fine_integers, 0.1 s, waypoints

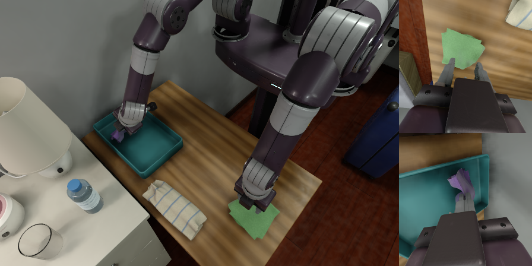R 498 -318 97, 0 -57 -82, 1 -82 57, 3. L 424 200 107, -10 -1 -100, 4 -100 0, 49. Base. Camera 706 275 790, -43 -42 -80, -68 73 -2
49761,-31767,9744,25359,88,-37,316,42430,20042,10704,31338,634,-1496,4900,0,0,0

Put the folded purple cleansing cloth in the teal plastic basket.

49841,-29647,8744,25252,108,-75,357,42434,20035,10706,31371,634,-1493,4900,81,18,8
